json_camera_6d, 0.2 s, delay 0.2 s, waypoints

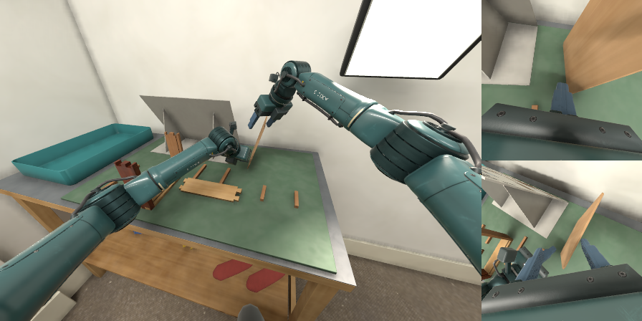R 73 -135 596, -34 44 83, 88 -17 45, 72. L 5 -7 661, 30 26 92, 91 23 -35, 0. Base. Camera 408, 0 -85 -53
{"right": {"position": [0.073, -0.135, 0.596], "rotation": [-0.339, -0.882, 0.327, 0.878, -0.171, 0.447], "gripper": 0.072}, "left": {"position": [0.005, -0.007, 0.661], "rotation": [0.302, -0.939, 0.166, 0.907, 0.229, -0.355], "gripper": 0.000}, "base": [0.000, 0.000, 0.000]}

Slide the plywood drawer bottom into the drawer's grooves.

{"right": {"position": [0.073, -0.135, 0.596], "rotation": [-0.334, -0.884, 0.326, 0.879, -0.167, 0.446], "gripper": 0.072}, "left": {"position": [0.007, -0.009, 0.655], "rotation": [0.310, -0.941, 0.135, 0.913, 0.255, -0.318], "gripper": 0.040}, "base": [0.000, 0.000, 0.000]}
